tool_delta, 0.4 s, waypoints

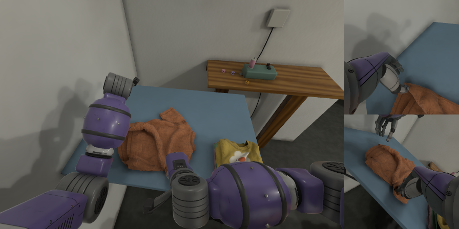R 4 502 190, -1 100 8, -13 -8 99, 0, tips 13 53 120, 23 50 126, 3 47 125, -13 47 122. L -225 480 406, 12 99 -3, 92 -12 -38, 43, tips 15 -18 124, 21 -76 125, 4 -75 125, -13 -76 122. Base. Head 8 48. Camera 544, 0 74 67, 100 0 0

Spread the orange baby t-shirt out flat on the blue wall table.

R500500500500500500501t507530479i495472484m503487492r500500500 L497502506495503475500t500500500i500500500m500500500r500500500 B500500500
